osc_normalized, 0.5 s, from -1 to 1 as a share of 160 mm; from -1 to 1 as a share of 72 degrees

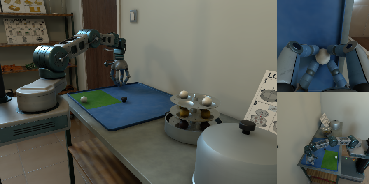R 641 381 860, 0 1 -100, 72 70 1, 31, tips 0 -24 157, 25 0 157, 0 26 157, -26 0 157. Base. Camera -79 -905 1243, 54 79 -29, 83 -56 1

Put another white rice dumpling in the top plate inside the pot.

[-0.010, -0.657, 0.211, 0.000, 0.000, 0.000, 0.80, 0.000, 0.000, 0.000, 0.000, 0.000, 0.000, 0.000, 0.000, 0.000, 0.000, 0.000, 0.000, 0.000, 0.000, 0.000]
